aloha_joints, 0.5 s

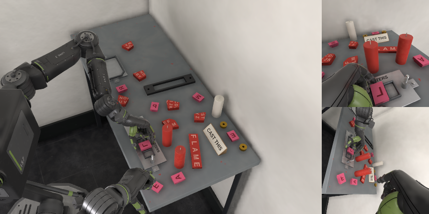R joints 99 60 -77 107 104 -56 -41, 510 -173 217, 50 5 -87, 14 98 14, 72, tips 15 -12 123, 16 105 124, 6 44 75, -10 40 66, -21 39 60. L joints 91 52 -105 125 35 -62 127, 489 122 25, 20 -49 -85, -91 -41 2, 33, tips 15 -13 124, 15 -80 125, 6 -43 73, -10 -41 64, -22 -39 57. Torso joints 293. Base. Camera 551 -611 1116, 0 65 -76, 100 0 0
[1.593, 0.900, -1.839, 2.186, 0.619, -1.085, 2.212, 0.35, 0.015, -0.013, 0.124, 0.015, -0.080, 0.125, 0.006, -0.043, 0.073, -0.010, -0.041, 0.064, -0.022, -0.039, 0.057, 1.729, 1.044, -1.345, 1.860, 1.815, -0.977, -0.722, 0.75, 0.015, -0.012, 0.123, 0.016, 0.105, 0.124, 0.006, 0.044, 0.075, -0.010, 0.040, 0.066, -0.021, 0.039, 0.060, 0.293, 0.000, 0.000, 0.000]

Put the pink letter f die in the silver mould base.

[1.607, 0.905, -1.830, 2.193, 0.642, -1.091, 2.201, 0.35, 0.015, -0.014, 0.124, 0.016, -0.080, 0.125, 0.006, -0.043, 0.074, -0.010, -0.040, 0.066, -0.022, -0.039, 0.059, 1.729, 1.044, -1.345, 1.860, 1.815, -0.977, -0.722, 0.75, 0.015, -0.012, 0.123, 0.016, 0.106, 0.124, 0.006, 0.044, 0.075, -0.010, 0.040, 0.066, -0.021, 0.039, 0.060, 0.293, 0.000, 0.000, 0.000]
